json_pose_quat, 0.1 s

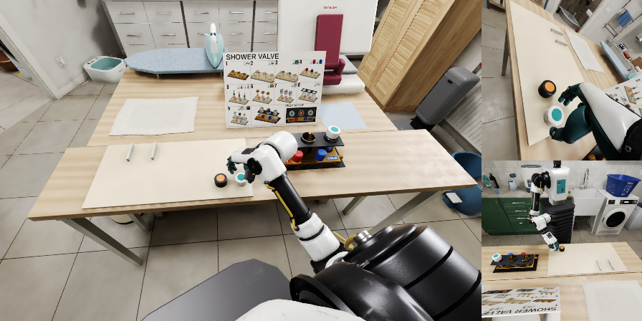R 430 -250 49, 0 0 -100, 92 40 0, 55, tips 15 12 124, 23 82 125, 6 82 125, -10 41 66, -21 39 60. Base. Camera 80 -42 630, 54 -32 -78, -48 -88 2
{"arm": {"position": [0.430, -0.250, 0.049], "rotation": [0.001, 0.548, 0.836, 0.001], "gripper": 0.055, "thumb": [0.015, 0.012, 0.124], "index": [0.023, 0.082, 0.125], "middle": [0.006, 0.082, 0.125], "ring": [-0.010, 0.041, 0.066], "little": [-0.021, 0.039, 0.060]}, "base": [0.000, 0.000, 0.000]}

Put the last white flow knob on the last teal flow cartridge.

{"arm": {"position": [0.428, -0.250, 0.034], "rotation": [0.001, 0.548, 0.836, 0.000], "ring": [-0.010, 0.041, 0.065], "little": [-0.021, 0.039, 0.059]}}
